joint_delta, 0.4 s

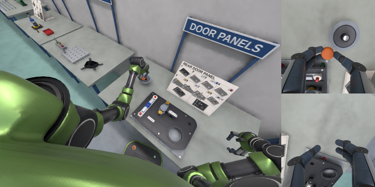R joints 50 -3 133 35 -105 136, 343 -442 171, 0 0 -100, -98 -18 0, 38, tips 0 -28 146, 12 27 147, -12 27 146. L joints 3 24 89 18 -78 154, 659 220 132, 0 0 -100, 91 -42 0, 25, tips 0 21 145, 12 -21 147, -12 -21 146. Torso joints 687. Base. Camera 92 23 829, 49 20 -85, 37 -93 0

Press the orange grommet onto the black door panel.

R497501499498501501501t500500500i500500500m500500500 L500502496501502499485t500485494i500515495m500513495 B477494500
